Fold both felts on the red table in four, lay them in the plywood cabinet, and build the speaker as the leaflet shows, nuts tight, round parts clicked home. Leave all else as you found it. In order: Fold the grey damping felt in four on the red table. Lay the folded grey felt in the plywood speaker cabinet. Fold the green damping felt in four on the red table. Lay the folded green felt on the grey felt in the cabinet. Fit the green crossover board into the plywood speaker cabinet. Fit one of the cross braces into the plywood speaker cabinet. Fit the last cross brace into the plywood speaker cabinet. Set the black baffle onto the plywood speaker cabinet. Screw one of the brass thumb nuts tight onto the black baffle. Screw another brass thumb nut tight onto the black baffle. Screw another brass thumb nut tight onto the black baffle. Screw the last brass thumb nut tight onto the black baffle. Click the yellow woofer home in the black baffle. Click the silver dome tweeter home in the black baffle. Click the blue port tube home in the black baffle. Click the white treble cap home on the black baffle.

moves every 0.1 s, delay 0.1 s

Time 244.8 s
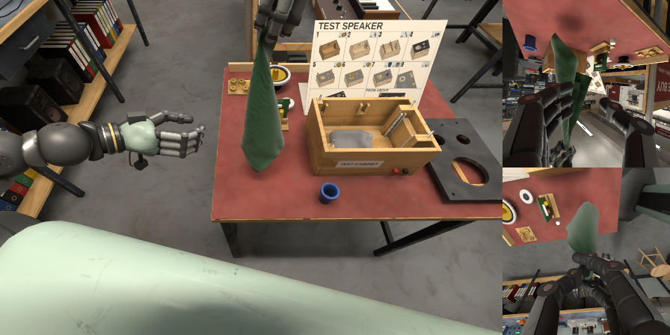C558 R509550347474596501494500400000t500496643i523489641m500512649r477490641e571485277 L465598338580535549448500585040t500530645i523472647m500472647r477472647e364585242

hold
hold
hold
hold
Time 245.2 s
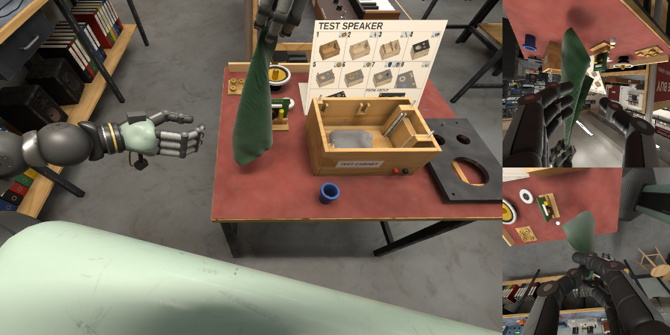C558 R509550347474596501494500400000t500496643i523489641m500512649r477490641e571485277 L465598338580534549448500585040t500530645i523472647m500472647r477472647e364585242

hold
hold
hold
hold
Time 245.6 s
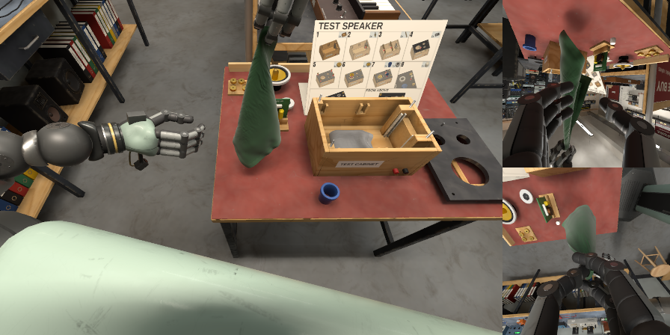C558 R509550347474596501494500400000t500496643i523489641m500512649r477490641e571485277 L465598338580534549448500585040t500530645i523472647m500472647r477472647e364585242

hold
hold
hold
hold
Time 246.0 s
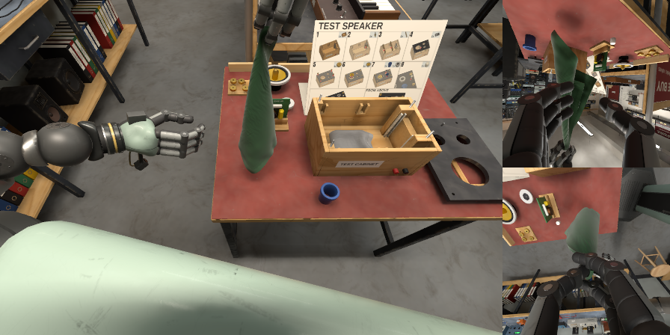C558 R509550347474596501494500400000t500496643i523489641m500512649r477490641e571485277 L465598338580534549448500585040t500530645i523472647m500472647r477472647e364585242

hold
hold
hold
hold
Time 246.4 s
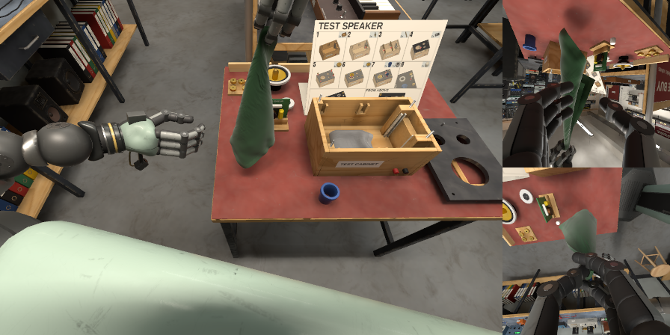C558 R509550347474596501494500400000t500496643i523489641m500512649r477490641e571485277 L465598338580534549448500585040t500530645i523472647m500472647r477472647e364585242

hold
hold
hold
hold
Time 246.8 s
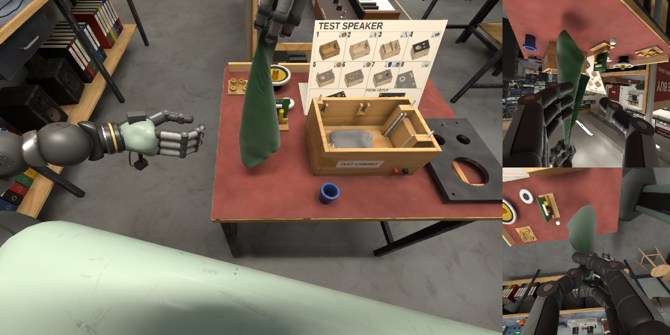C558 R509550347474596501494500400000t500496643i523489641m500512649r477490641e571485277 L465598338580534549448500585040t500530645i523472647m500472647r477472647e364585242

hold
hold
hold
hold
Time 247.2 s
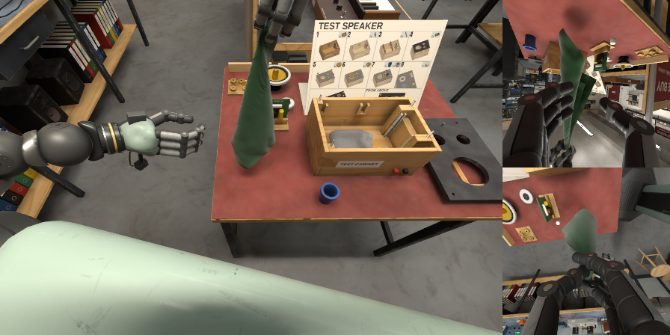C558 R509550347474596501494500400000t500496643i523489641m500512649r477490641e571485277 L465598338580534549448500585040t500530645i523472647m500472647r477472647e364585242

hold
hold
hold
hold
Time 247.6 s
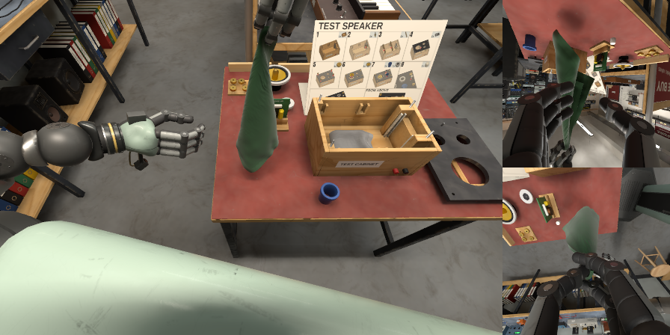C558 R509550347474596501494500400000t500496643i523489641m500512649r477490641e571485277 L465598338580534549448500585040t500530645i523472647m500472647r477472647e364585242

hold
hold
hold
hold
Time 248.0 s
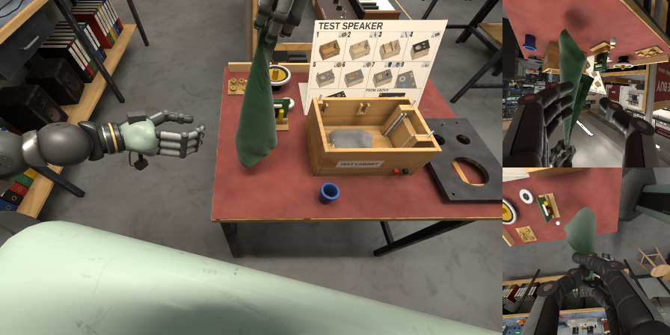C558 R509550347474596501494500400000t500496643i523489641m500512649r477490641e571485277 L465598338580534549448500585040t500530645i523472647m500472647r477472647e364585242

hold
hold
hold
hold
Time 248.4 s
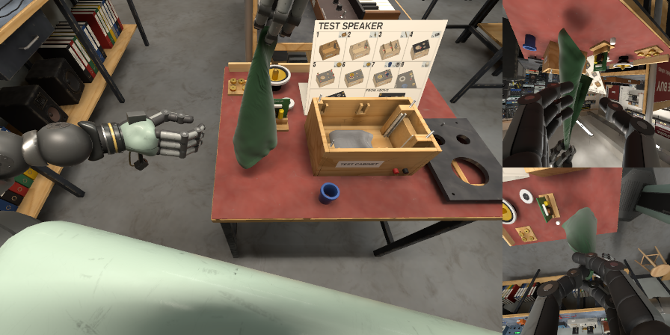C558 R509550347474596501494500400000t500496643i523489641m500512649r477490641e571485277 L465598338580534549448500585040t500530645i523472647m500472647r477472647e364585242

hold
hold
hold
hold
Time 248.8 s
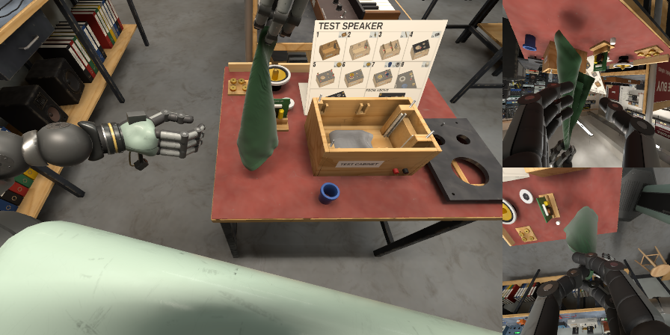C558 R509550347474596501494500400000t500496643i523489641m500512649r477490641e571485277 L465598338580534549448500585040t500530645i523472647m500472647r477472647e364585242

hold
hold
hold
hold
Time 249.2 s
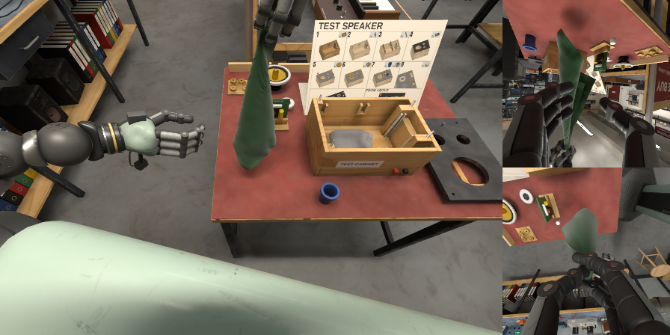C558 R509550347474596501494500400000t500496643i523489641m500512649r477490641e571485277 L465598338580534549448500585040t500530645i523472647m500472647r477472647e364585242

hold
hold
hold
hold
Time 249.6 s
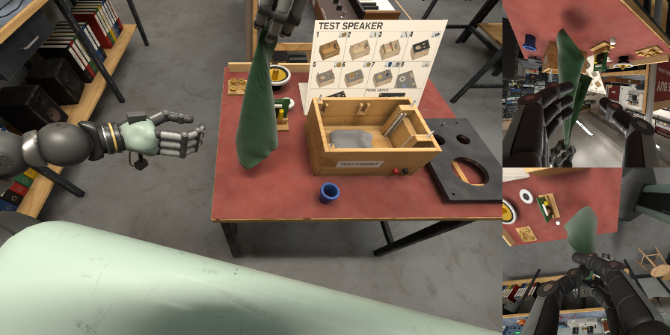C558 R509550347474596501494500400000t500496643i523489641m500512649r477490641e571485277 L465598338580534549448500585040t500530645i523472647m500472647r477472647e364585242

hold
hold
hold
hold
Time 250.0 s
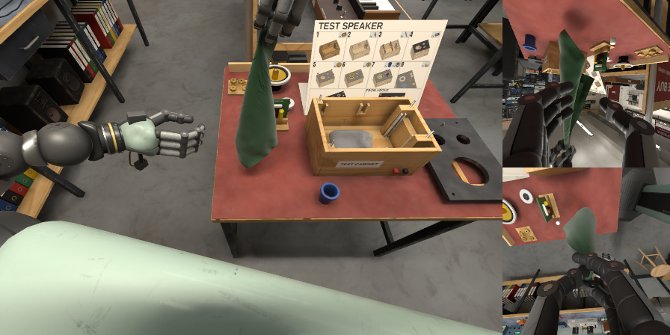C558 R509550347474596501494500400000t500496643i523489641m500512649r477490641e571485277 L465598338580534549448500585040t500530645i523472647m500472647r477472647e364585242

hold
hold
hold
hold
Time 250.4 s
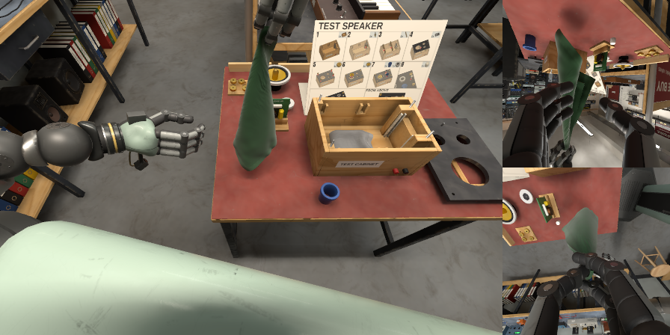C558 R509550347474596501494500400000t500496643i523489641m500512649r477490641e571485277 L465598338580534549448500585040t500530645i523472647m500472647r477472647e364585242

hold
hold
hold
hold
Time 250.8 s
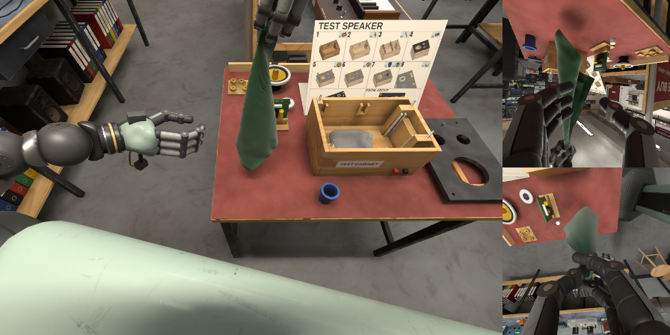C558 R509550347474596501494500400000t500496643i523489641m500512649r477490641e571485277 L465598338580534549448500585040t500530645i523472647m500472647r477472647e364585242

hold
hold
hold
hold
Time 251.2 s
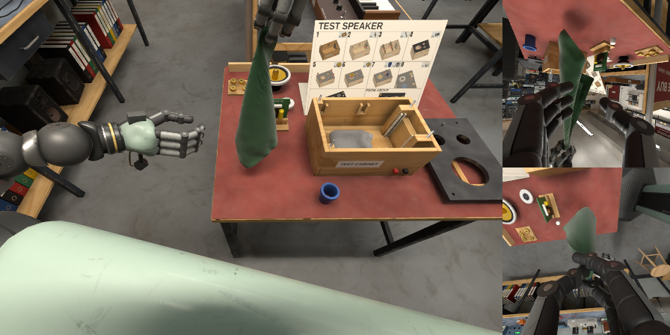C558 R509550347474596501494500400000t500496643i523489641m500512649r477490641e571485277 L465598338580534549448500585040t500530645i523472647m500472647r477472647e364585242

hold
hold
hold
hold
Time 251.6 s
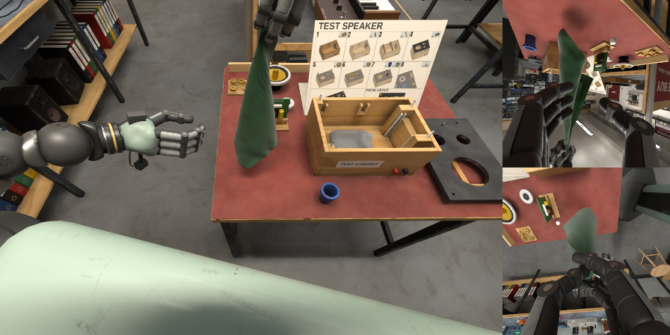C558 R509550347474596501494500400000t500496643i523489641m500512649r477490641e571485277 L465598338580534549448500585040t500530645i523472647m500472647r477472647e364585242

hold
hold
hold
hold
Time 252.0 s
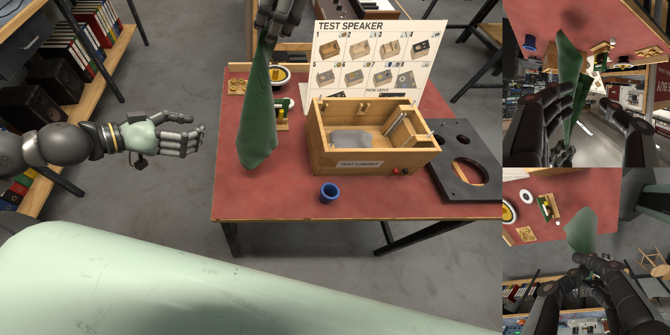C558 R509550347474596501494500400000t500496643i523489641m500512649r477490641e571485277 L465598338580534549448500585040t500530645i523472647m500472647r477472647e364585242

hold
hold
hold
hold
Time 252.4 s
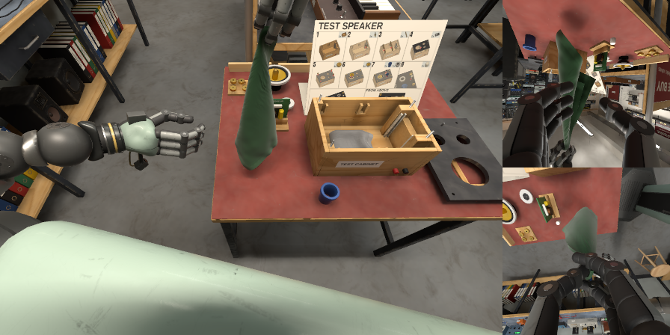C558 R509550347474596501494500400000t500496643i523489641m500512649r477490641e571485277 L465598338580534549448500585040t500530645i523472647m500472647r477472647e364585242

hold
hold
R501499498501498500500 L501500499500501500500t500498500i500502500m500503500r500503500
R501499498501495499500 L501500499500502499500i500501500m500502500r500502500
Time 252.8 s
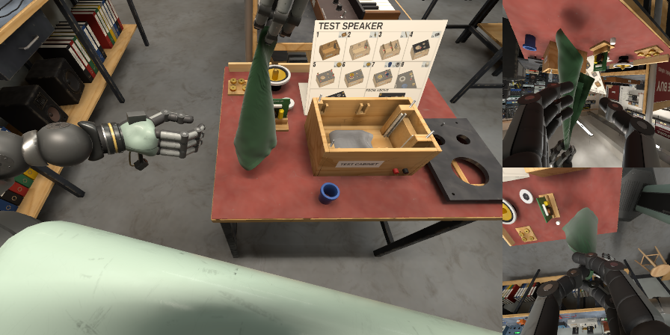C558 R509550347474596501494500400000t500496643i523489641m500512649r477490641e571485277 L465598338580534549448500585040t500529645i523472647m500472647r477472647e364585242

R502499499502492499500 L501499500501503499500t500491498i500505499m500505499r500505499
R501499499503490500500 L500499501501503499500t500497500i500503500m500502500r500502500
R502499499503489500500 L501500501500503499500t500494498i500503499m500504499r500504499
R502499498502489499500 L502500501500504499500t500501500i500500501m500501500r500501500
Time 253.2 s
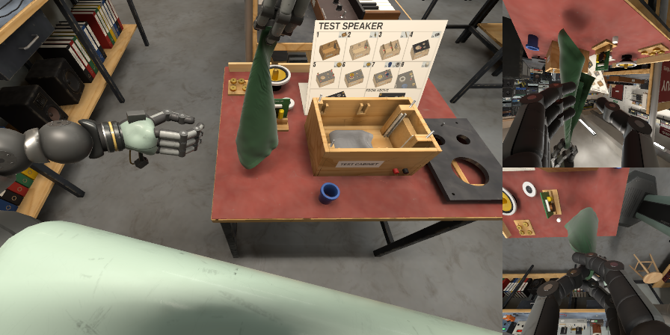C558 R510550347474597501507503400000t500496643i523489641m500512649r477490641e570484276 L465599338583533546452500587031t500524644i523476646m500476646r477476647e364585243

R501499498502489499500 L501500501501504499500r500499500
R501499499503489499500 L501500501501504499500t500502501m500499500r500499500e496491507
R502499498503489500500 L501500501500504499500e495488509
R502499498502490500500 L501500501500504499500e495487509
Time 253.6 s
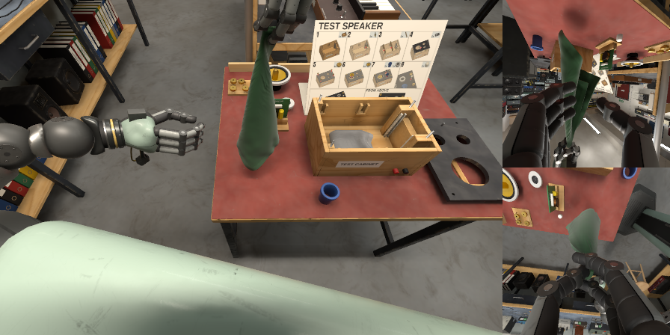C558 R510550347476597500524506403000t500496643i523489641m500512649r477490641e568483275 L466599339586531541457501590031t500525644i523476647m500477646r477476646e363583246

R502499499502490500500 L502500500500504499500e495487508
R501499499503489499500 L502500501501504498500e496488509
R501499498503489499500 L501500501501503498500
R501499498503489499500 L500500501500503499500e497489509
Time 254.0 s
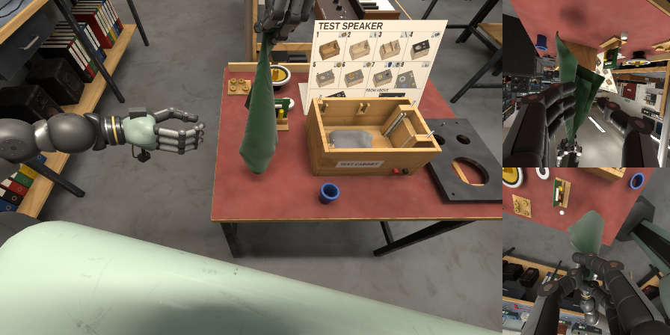C558 R510550347477597500539509409000t500496643i523489641m500512649r477490641e567482274 L466599340589529535463501593031t500525645i523476647m500476646r477476646e361577249

R502499498503489500500 L501499501500504499500e496486511
R502499498502489500500 L502500501501504499500e496486510
R502499498502489499500 L502500501501504499500
R501499498503489499500 L501500501500504499500e498490510
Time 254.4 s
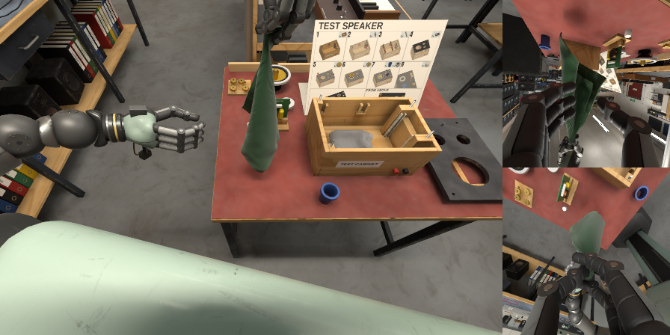C558 R511550347477597499554512417000t500497643i523489641m500512649r477490641e566481273 L466599341591527531468501595031t500525645i523476647m500476646r477476646e360572253

R501499498503489500500 L501500501500504499500e498488511
R502499499502489500500 L502500500501504499500e498488510
R503499499502489499500 L502500501501503499500
R501499499503489499500 L501500501500503498500e499488511
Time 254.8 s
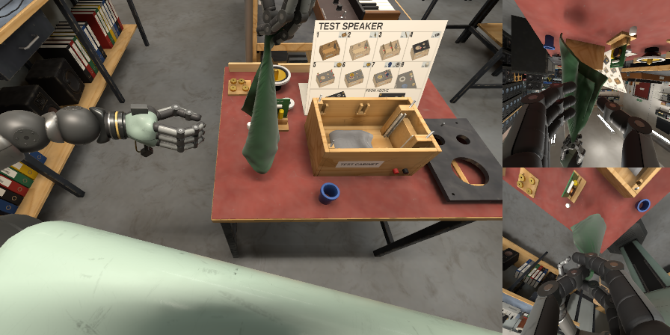C558 R511550347478598499567514427000t500497643i523489641m500512649r477490641e565481272 L467600342593526525474501596031t500525645i523476647m500476646r477476646e359568257

R501499498503489499500 L501499501500504498500
R501499498503489500500 L501500501500504499500
R501499498502490500500 L501499501501504499500
R502499498502490499500 L502500501501504499500e501491513
